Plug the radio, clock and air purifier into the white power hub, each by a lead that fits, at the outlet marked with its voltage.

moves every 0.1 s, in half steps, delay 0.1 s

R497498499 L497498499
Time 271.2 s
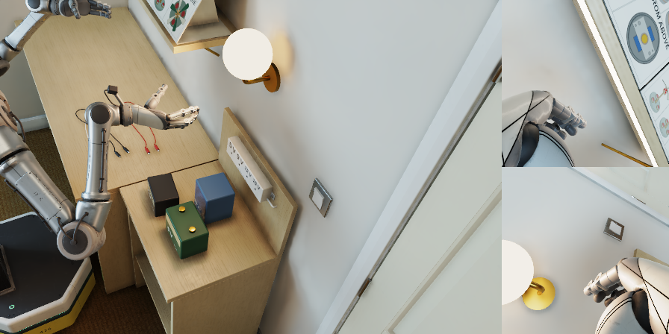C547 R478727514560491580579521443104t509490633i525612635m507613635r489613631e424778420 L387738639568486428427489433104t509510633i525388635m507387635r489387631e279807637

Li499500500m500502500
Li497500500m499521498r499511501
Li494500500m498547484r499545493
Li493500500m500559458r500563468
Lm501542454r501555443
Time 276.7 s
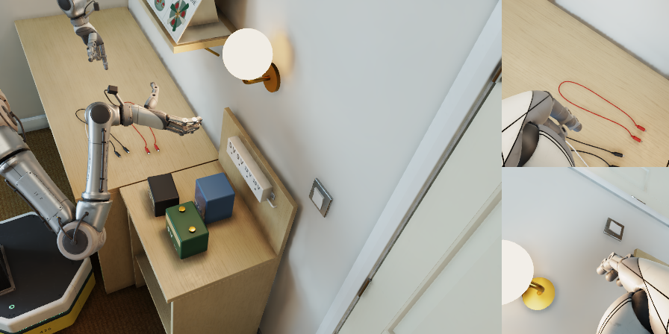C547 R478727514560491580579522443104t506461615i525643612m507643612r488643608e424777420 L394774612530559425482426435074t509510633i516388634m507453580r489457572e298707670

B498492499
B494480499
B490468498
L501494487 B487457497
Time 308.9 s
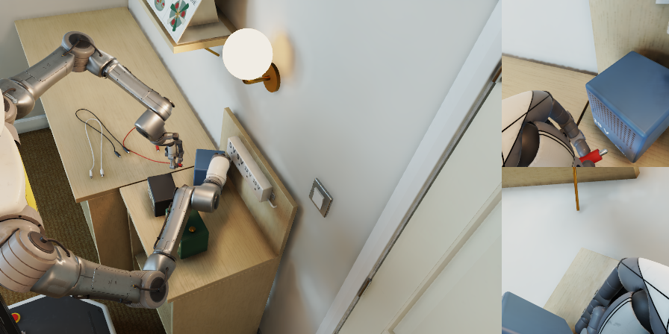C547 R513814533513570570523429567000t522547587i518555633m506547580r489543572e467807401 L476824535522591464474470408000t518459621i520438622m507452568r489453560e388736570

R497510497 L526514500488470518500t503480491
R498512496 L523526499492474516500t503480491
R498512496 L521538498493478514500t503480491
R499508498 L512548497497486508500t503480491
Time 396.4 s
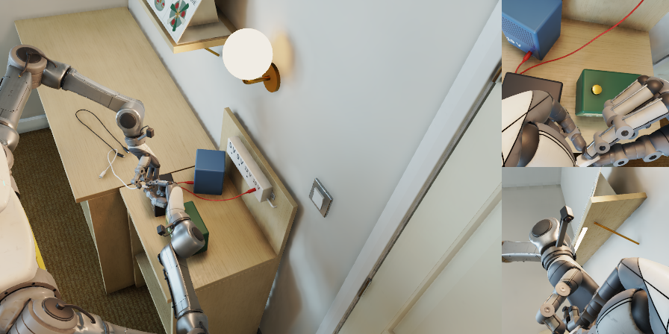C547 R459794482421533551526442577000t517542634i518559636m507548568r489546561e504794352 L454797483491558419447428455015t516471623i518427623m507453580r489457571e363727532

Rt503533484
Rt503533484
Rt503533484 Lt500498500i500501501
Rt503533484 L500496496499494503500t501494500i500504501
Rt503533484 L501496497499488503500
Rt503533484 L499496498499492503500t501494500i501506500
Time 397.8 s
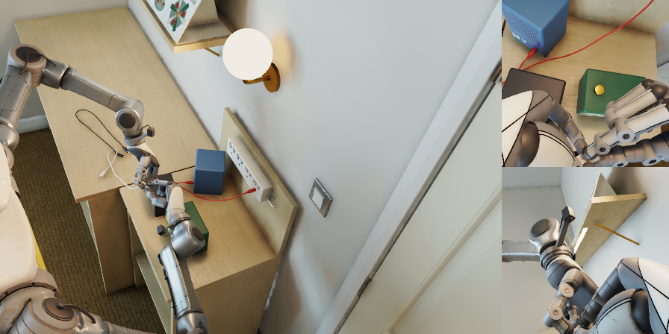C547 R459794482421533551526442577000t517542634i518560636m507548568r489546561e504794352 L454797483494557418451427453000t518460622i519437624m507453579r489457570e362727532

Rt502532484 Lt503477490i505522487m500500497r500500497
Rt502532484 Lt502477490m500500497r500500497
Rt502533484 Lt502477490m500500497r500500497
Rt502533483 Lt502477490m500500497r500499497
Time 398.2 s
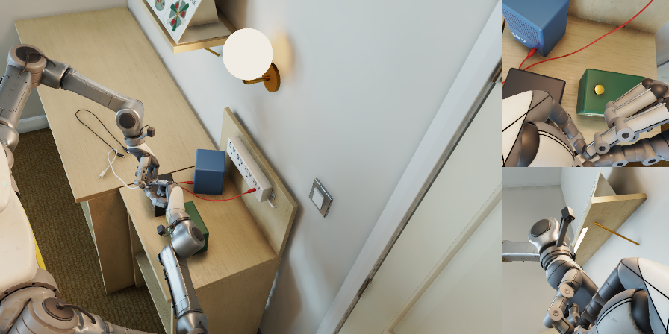C547 R459794482421533551526442577000t517542634i517560636m507548568r489546561e504794352 L454797483494557418451427453000t518460622i519437623m507453574r489457566e362727532

Rt502533483 Lt502477490m500500497r500499497
Rt500517493i503481492 Lt502477490m500500497r500499497
Rt500500501i500499500 Lt502477490m500500497r500499498
Rt500499500i500501500 Lt502477489m500499498
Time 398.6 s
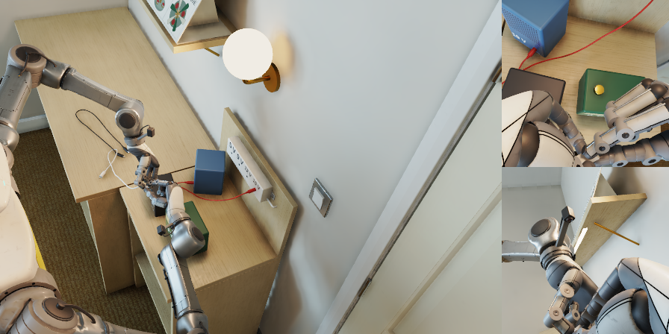C547 R459794482421533551526442577000t517542634i517560636m507548568r489546561e504794352 L454797483494557418451427453000t518459622i519437623m507453571r489456562e362727532

Lt502477489m500499498r500498499
Rt500500499i500500499 Lt502477489m500498499
Rt500499499i500500499 Lt502477490m500499499
Rt499495499i499504499m500500501 Lt502478490
Rt498490500i499508499m500500502r500498505 Lt502477490
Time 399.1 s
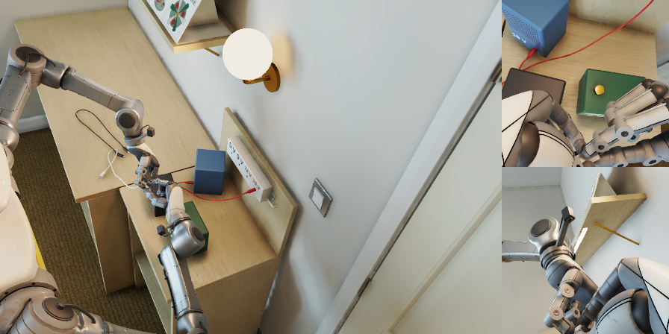C547 R459794482421533551526442577000t517540634i517562636m507548568r489546561e504794352 L454797483494557418451427453000t518459622i519437623m507451568r489454560e362727532

Rt498488500i499510499m500499508r500499506 Lt502477490
Rt499494501i499506500m500499505r500499506 Lt502477490
Ri500502501m500499508r500499506 Lt502478490
Rt500501501i500499501m500500506 Lt502478489
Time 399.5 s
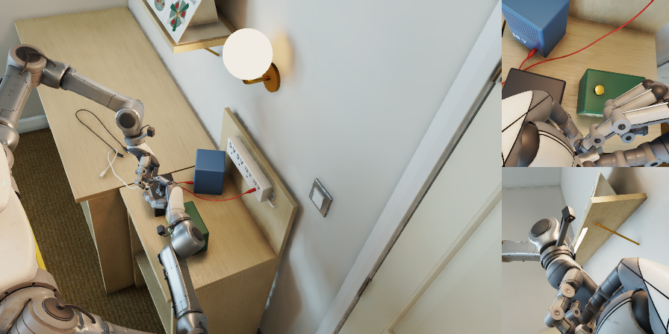C547 R459794482421533551526442577014t515529633i516572635m507547574r489545566e504794352 L455797483494557418451427453000t518459622i519437623m507451568r489453560e362727532

Rr500499503 Lt502478489
Rt500501500 Lt502478490
Rr500500501 Lt502478490
Lt502478490
R510494492 Lt502478490
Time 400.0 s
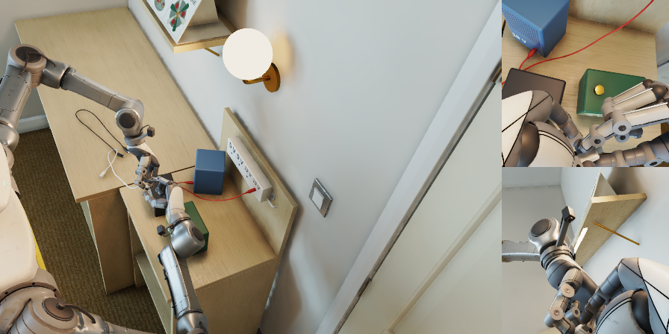C547 R459794482421533551526442577012t515531634i516571636m507547580r489544571e504794352 L455797483494557418451427453000t518459622i519437623m507451568r489453560e362727532

R525488481 Lt502478490
R540482470 Lt502478490
R550476464 Lt502478490
R551476466 Lt502478490
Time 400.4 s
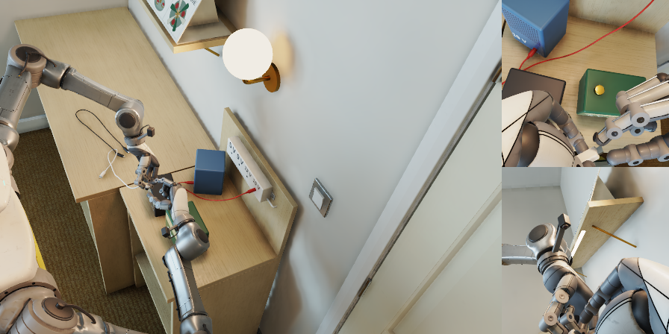C547 R462793480421533551526442577012t515531634i516571636m507547580r489544571e507791348 L454797483494557418451427453000t518459622i519437623m507451568r489453560e362727532

R540482472 Lt502478490
R525488481 Lt502478490
Lt502478490
Lt502478490
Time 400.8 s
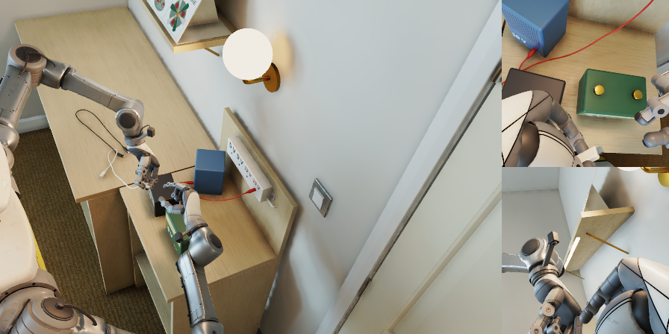C547 R472789473421533552526442577012t515531634i516571636m507547580r489544571e512785342 L455797483494557418451427453000t518459622i519437623m507451568r489453560e362727532

Lt502478490
Lt502478490
Rt500502500i500503500m500500502 Lt502478490
Rt503516499i499520501m499502519r500499507 Lt502478490
Rt508544489i500555491m497528548r499507534 Lt502478490
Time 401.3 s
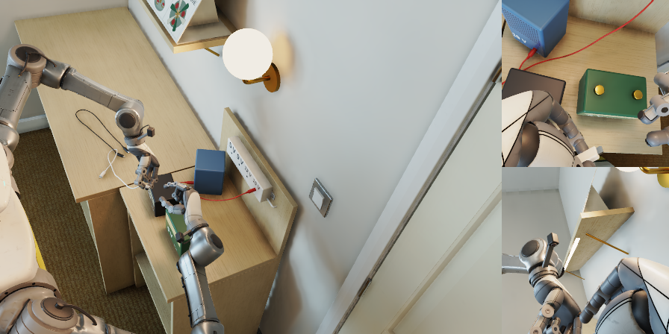C547 R473789473421533551526442577012t515532634i516573636m507547581r489544571e512785342 L455797483494557418451427453000t518459622i519437623m507451568r489453560e362727532

Rt513563474i508569478m496584548r495550557 Lt502478490
Rt512557468i509554475m495614509r493606531 Lt502478490
Rt507533477i509529480m501584487r494599504 Lt501478490
R500498496t503512490i506511490r494559481 Lt501478490
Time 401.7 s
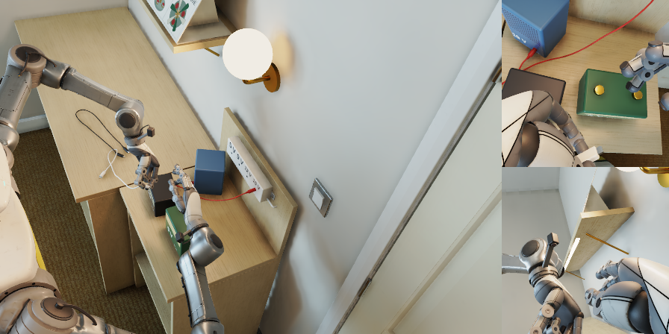C547 R473789473421533551526442577032t528596609i523644615m502644627r485618629e512785342 L455797483494557418451427453000t518459622i519437623m507451568r489453560e362727532

Rt500501499i503501500m503504497 Lt501478490
Rt499496500i496480516m500477514r500493505 Lt501478490
Rt497480499i491444529m499426516r502453518 Lt501478490
Rt495461490i492415522m501396480r506407498 Lt501478490
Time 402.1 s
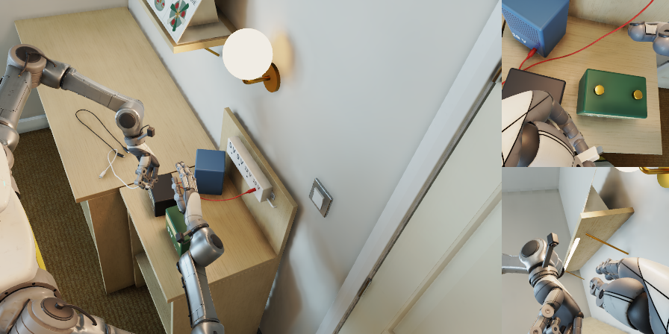C547 R473789473421533551526442577026t529600604i524639620m504646626r482645616e512785342 L455797483494557418451427453000t518459622i519437623m507451568r489453560e362727532

Rt494451483i496428509m503417451r507408458 Lt501478490
Ri501455499m503462451r505443447 Lt501478490
Rt498485490i501482497 Lt501478490
Rt499495497i500493498m500499492 Lt501478490
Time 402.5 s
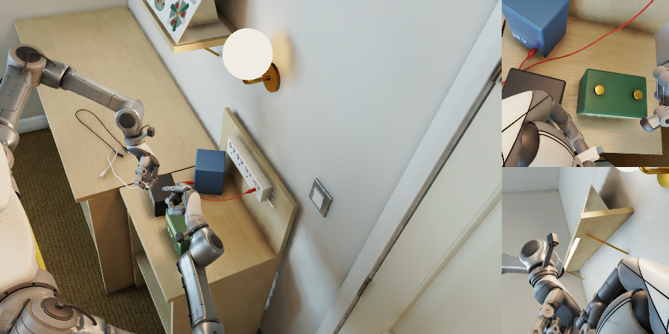C547 R473789473421533551526442577000t523551588i518559637m507548585r489544581e512785342 L455797483494557418451427453000t518459622i519437623m507451568r489453560e362727532

Rt500498499i500495498r500500494 Lt501478490
R499504507500498494500r500501495 L496508500506496498500t501478490
R499516524496494480500r500501496 L487528505514488496500t501478490
R501524539493492468500r500500498 L478544514520482496500t501478490
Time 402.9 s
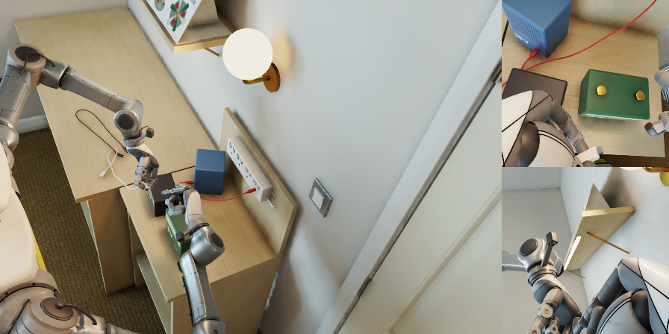C547 R473790475421536550523442578000t522547587i519550634m506547580r489543573e512784343 L454798483496559420451429450000t518459622i519437623m507451567r489453560e362727532

R502528545493492464500i500502501 L473552518524478496500t501478490
R502530545493492464500 L472556516526478495500t501478490
R503528542493492462500 L473556513528478495500t501478490
R503528542491492463500 L473558513528476495500t501478490
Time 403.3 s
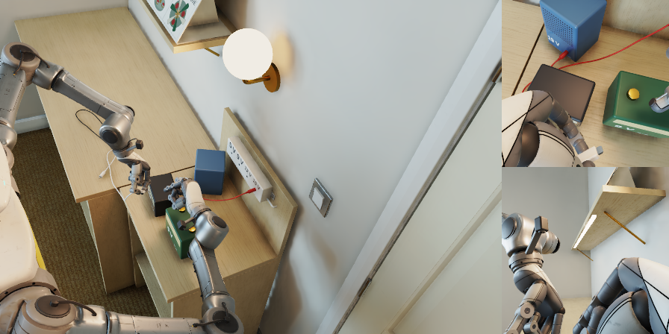C547 R473798485430557543503442581000t522548587i519551634m506547580r489543571e516773356 L449811488510572432458441431000t518459622i519437623m507451567r489453560e358725532

R502528545491492463500 L473558513528476495500t501478490
R500530546493492462500 L471558514529476497500t501478490
R500530546493492462500 L472558516529476497500t501478490
R499530544493494462500 L474560515528476495500t501478490
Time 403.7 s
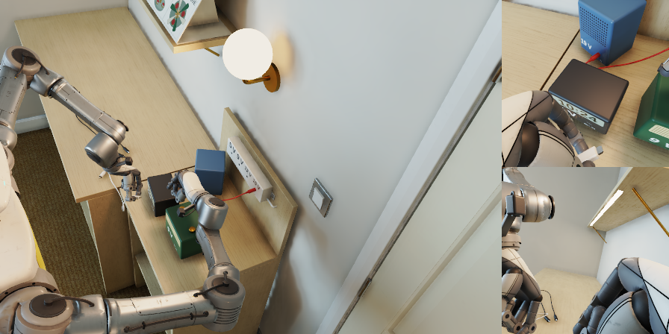C547 R474806494446577535482449584000t522548587i519551634m506547580r489543571e517761371 L444824493524583450470457415000t518459622i519437623m507451567r489453560e357729532

R499530544493492462500 L476560515528476495500t501478490e522556500
R499530544493492462500 L478554514526478495500t501478490e523554499
R499532544493492464500 L482544510523482497500t501478490
R499534533495494472500 L487530505515488500500t501478490
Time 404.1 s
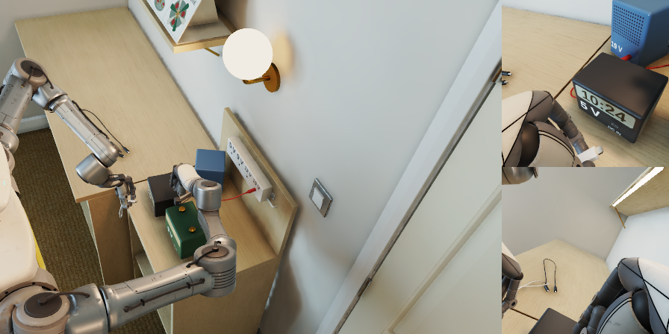C547 R475814505467590528465461585000t522548587i519551634m506547580r489543571e512751387 L439837497534589470483475405000t518459622i519437623m507451567r489453560e360739532

R498538516497498482500 L494512500509494501500t501478490
R499530503 Lt501478490
R498514496 Lt501478490
Lt501478490
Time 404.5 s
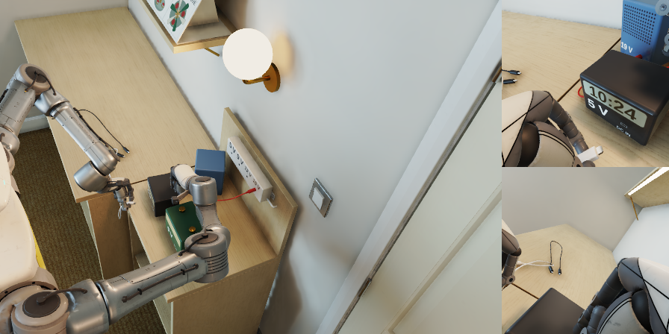C547 R475821508477594525459467585000t522548587i519551634m506547580r489543571e507750395 L438840498535591476487480403000t518459622i519437623m507451567r489453560e361744531

Lt501478490
Lt501478490i505523486
Lt501478490
Lt501478490
Lt501478490
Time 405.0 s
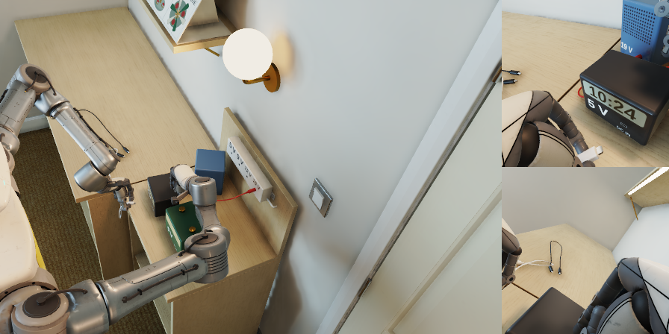C547 R475821508477594525459467585000t522548587i519551634m506547580r489543571e507751395 L438840498535591476487480403000t518459622i519437623m507451567r489453560e361744531

Lt501478490
Lt501478490
Lt501478490
Lt501478490
R499500498 L501498497501498502500t500478490
R501512497 L506504500505488507500t500478490
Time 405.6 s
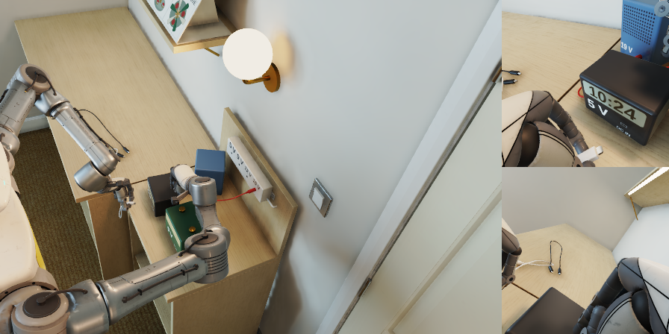C547 R475821508477594525459467585000t522548587i519551634m506547580r489543571e507751395 L438840498535591476487480403000t518459622i519437623m507451567r489453560e361744531

R503526497 L513510499510478513500t500478490
R504528498 L517512499511474517500t500478490
R504522498 L518512501514472518500t500478490
R498514496 L517514499514472518500t500478490
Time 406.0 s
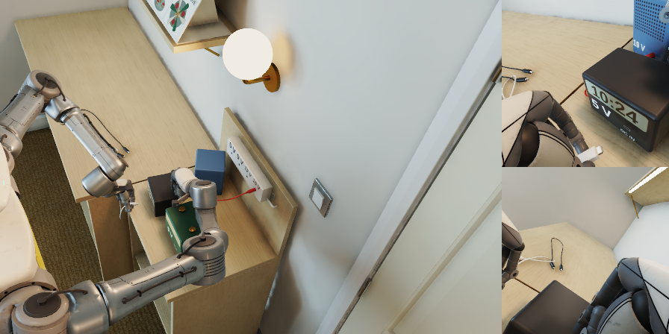C547 R476826508477594525459467585000t522548587i519551634m506547580r489543571e505755395 L440842499530594485501484401000t518459622i519437623m507451567r489453560e370749531

R498512496 L516514497514472518500t500478490
R498512496 L517514499515472520500t500478490
R498514496 L518514501515474520500t500478490
L520514502512474519500t500478490e574522475
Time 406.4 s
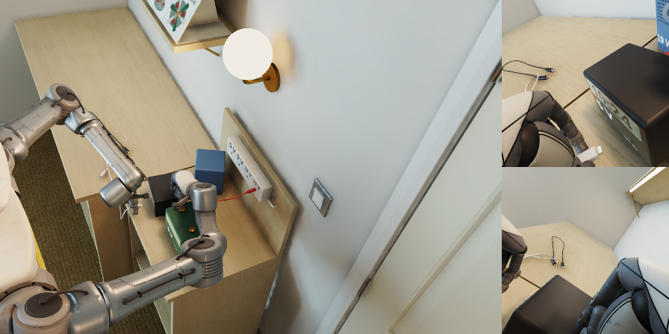C547 R476828508477594526459466585000t522548587i519551634m506547580r489543571e504757395 L444845500519598500523496403000t518459622i519437623m507451567r489453560e385758527

Ri499500500 L523512503511476515500t500478490e577504476
R499514498 L526506506508486510500t500478490e563488484
L525500509t500478490e546480490
L516498506t500478490e526484495
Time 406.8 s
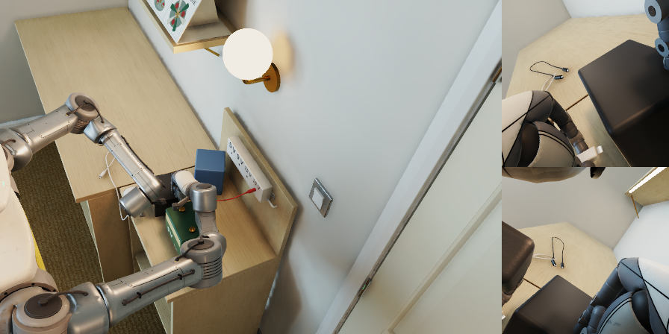C547 R476828508476594526459466585000t522548587i519551634m506547580r489543571e504758395 L448848501508599510538506408000t518459622i519437623m507451567r489453560e400759523

L507498501t500478490
Lt500478490
Ri500501500 Lt500478490
Lt500478490
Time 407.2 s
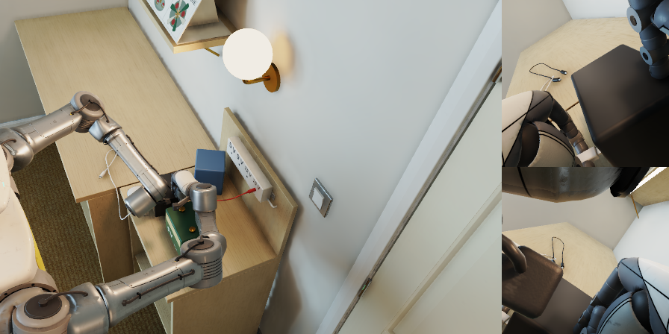C547 R476828508476594526459466585000t522548587i519551634m506547580r489543571e504758395 L450848502507599510538507408000t518459622i519437623m507451567r489453560e403757522

Lt500478490
L500500500t500478490
Ri499501500 Lt500478490
Lt500478490
L500498500t500478490
Lt500478490
Ri499502501 Lt500478490
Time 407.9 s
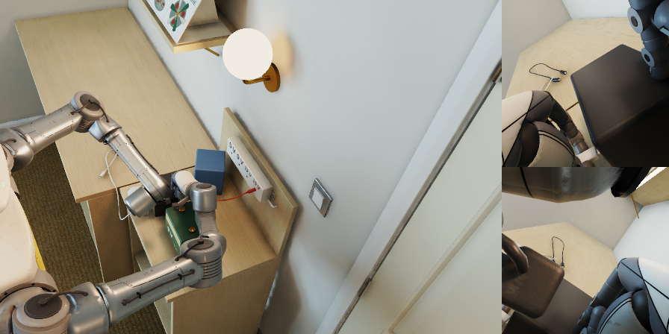C547 R476829509476594526459466585000t522547587i519550634m506547580r489543571e504758396 L450848503507599510538507408000t518459622i519437623m507451567r489453560e403757522

R500514496 L503500501t500478490
R500516496 L508502503t500478490
R501518497i499503501 L508502503499500503500t500478490
L505502502t500478490
L504500500t500478490
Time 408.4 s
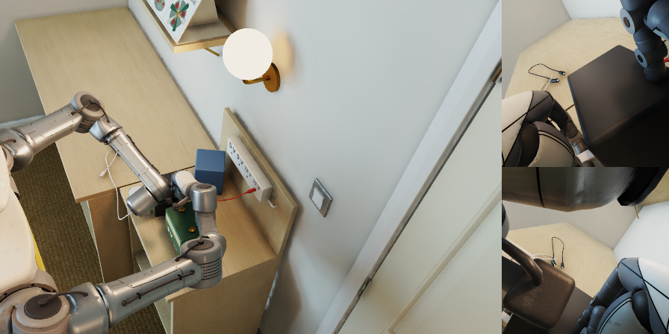C547 R476828508476594526459466585000t522548587i519551634m506547580r489543571e504758395 L451849503506599510538507408000t518459622i519437623m507451567r489453560e403757522

L505498496t500478490
L507494495t500478490
L507492495t500478490
L504492498t500478490
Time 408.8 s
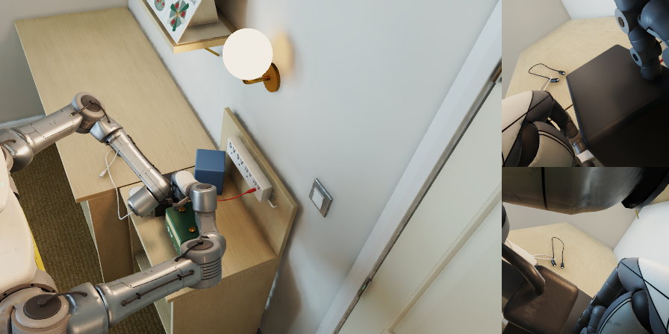C547 R476828508476594526459466585000t522548587i519552634m506547580r489543571e504758395 L451848503506599510538507408000t518459622i519437623m507451567r489453560e404757522

L503494503t500478490
L502496506t500478490
L500500506t500478490
L502504506t500478490
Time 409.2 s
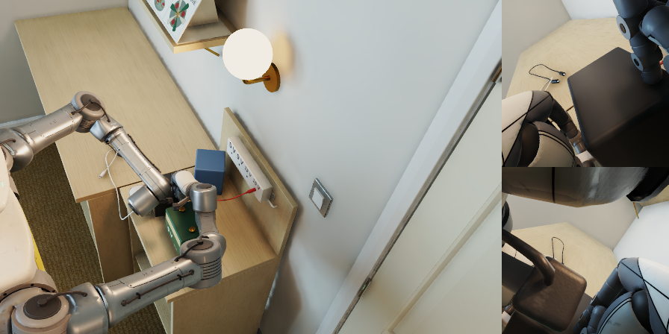C547 R476828508476594526459466585000t522548587i519552634m506547580r489543571e504758395 L451848503506599510538507408000t518459622i519437623m507451567r489453560e404757522

R499518498 L503506503t500478490
L504504500t500477490
L507500497t500478490
L508496499t500478490
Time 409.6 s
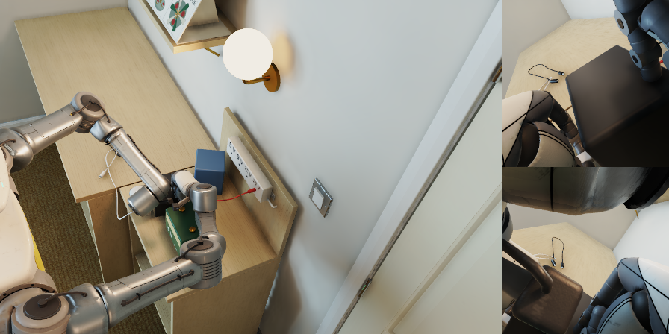C547 R476828508476594526459466585000t522548587i519552635m506547580r489543571e504758395 L452849503506599510538507408000t518459622i519437623m507451567r489453560e404757522

L510494502t500478490
Lt499478490
L508498503t499478490
Lt499478490
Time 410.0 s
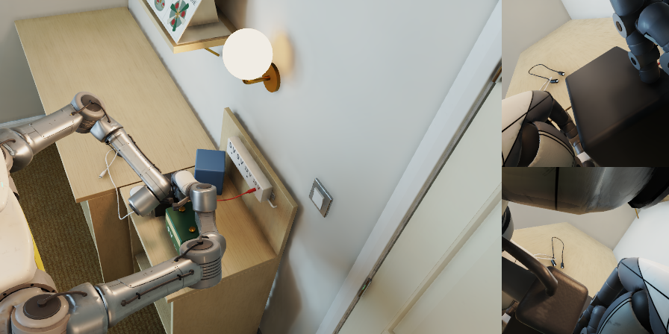C547 R476828508476594526459466585000t522548587i519552634m506547580r489543571e504758395 L452848503506599510538507408000t518459622i519437623m507451567r489453560e404757522

Lt499478490
Lt499478490
Lt499478490
Lt499478490
L510498502t499478490
L512498503t499478490
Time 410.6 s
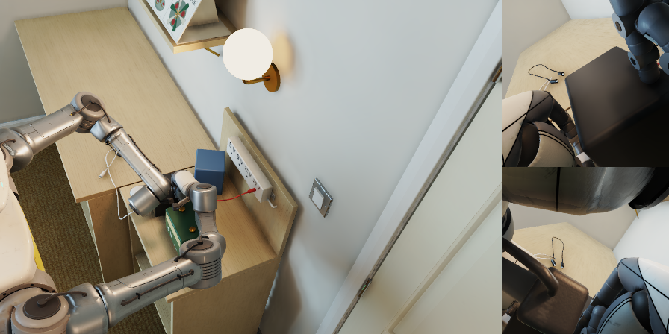C547 R476828508476594526459466585000t522548587i519552635m506547580r489543571e504758395 L452848503506599510538507408000t518459622i519437623m507451567r489453560e404757522

L517498504t499478490
L519498505t499478490
L518496506t499478490
Lt499478490
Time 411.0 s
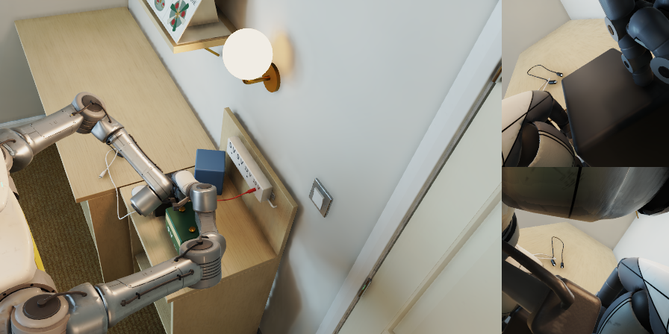C547 R476828508476594526459466585000t522548587i519552635m506547580r489543571e504758395 L453848504505599510538507408000t518459622i519437623m507451567r489453560e405757521

Lt499478490
Lt499478490
Lt499478490
Lt499478490
Lt499478490
Ri499502500 L510498502t499478490
L504498500t499478490
L499498498t499478490
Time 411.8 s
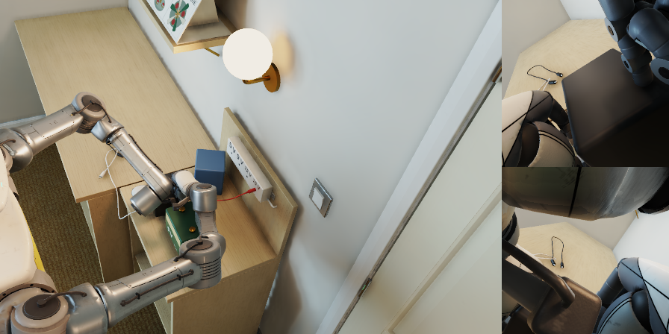C547 R476828508477594526459466585000t522548587i518552635m506547580r489543571e504758395 L453848504506599510538507408000t518459622i519437623m507451567r489453560e405757521

Ri499505501 L495498498t499478490
Ri500501500 L494498496t499478490
Ri498506502 L497500497500500500500t499478490
Ri500499500 L497500497t499478490
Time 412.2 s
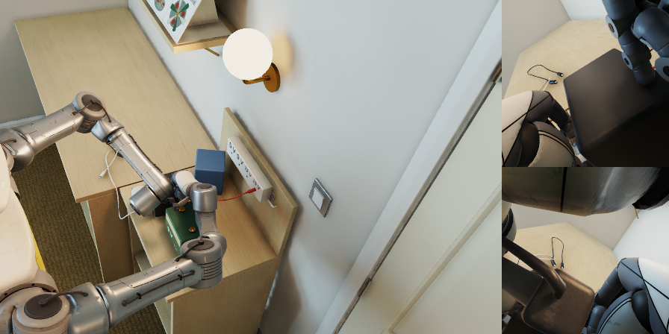C547 R476828508476593526459466585000t522548587i518553634m506547580r489543571e504758395 L453848503506599510538507408000t518459622i519437623m507451567r489453560e404757522

Lt499478490
Ri500499500 Lt499478490
Lt499478490
Ri500499500 Lt499488496i502512494
Ri499502501 Lt500499500i500501500
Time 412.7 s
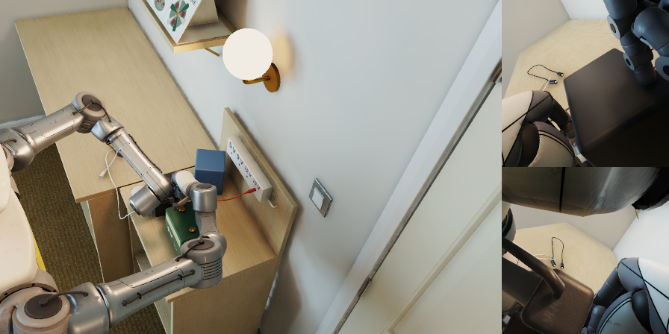C547 R476828509476593526459466585000t522548587i519552634m506547580r489543571e504758395 L453848503506599510538507408000t518459622i519437623m507451567r489453560e404757522

Ri499501501 Lt500501500i500499500
Ri499500500
Ri500499500 Lt500501499i500500499
Ri500498499 Li500500499
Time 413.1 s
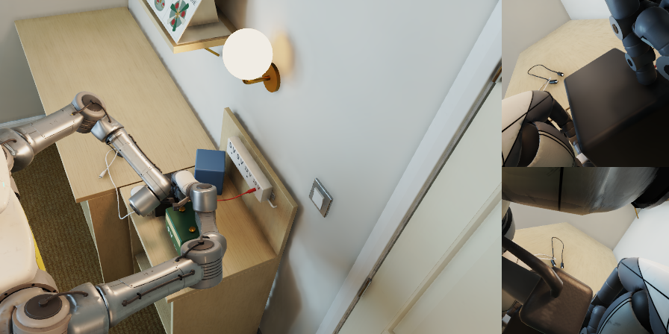C547 R476828508476594526459466585000t522548587i518552635m506547580r489543571e504758395 L453848503506599510538507408002t518461622i518435624m507451567r489453560e404757522

Ri500499500 Lt499505500i499496500m500500501
Ri500501500 Lt498509500i499493500m500501506r500502505
Ri499500500 Lr500503507
Ri499502501 Lt499504500i500498500m500500506r500502508
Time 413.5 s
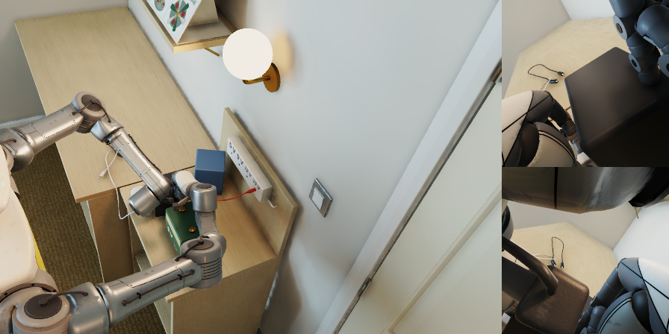C547 R476829509476594526459466585000t522548587i519551634m506547580r489543571e504758395 L452848503506599510538507408008t517466622i518431624m507452569r489454561e404757522

Lm499500506r500501506
Ri500501500 L503498501m499500506
Lm500501505r500500502
Ri500499500 Lm500500502
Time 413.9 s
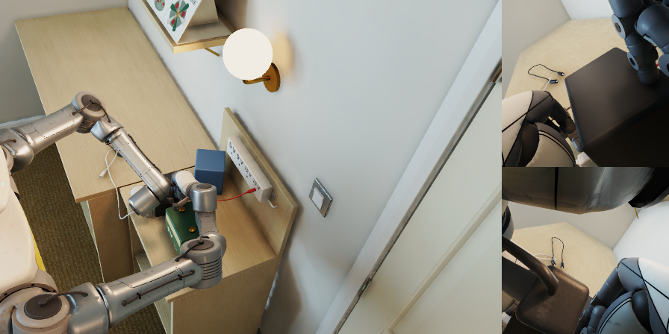C547 R476828508476594526459466585000t522548587i519552635m506547580r489543571e504758395 L452848503506599510538507408013t516470622i518429624m506452578r489456570e404757522

Ri500499500 Lm500500501r500500501
Ri500498499
Ri500499500 L499492498
Ri499500500 L497474497
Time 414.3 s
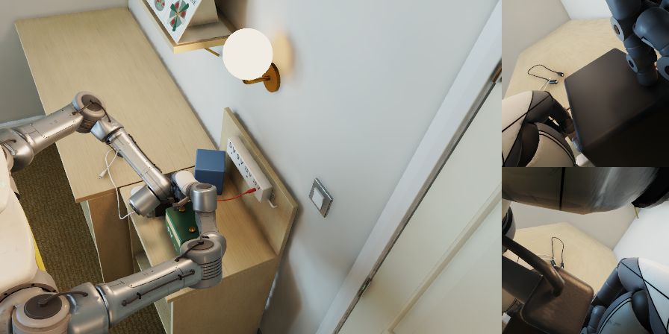C547 R476828508476594526459466585000t522548587i519552634m506547580r489543571e504758395 L453848503506599510538507408013t516470622i518429624m507453580r489456571e404757522

Ri500498500 L490466498497506497500
Ri500499500 L481472495494514490500
Ri500499500 L474480494489520485500
L471490493487526484500
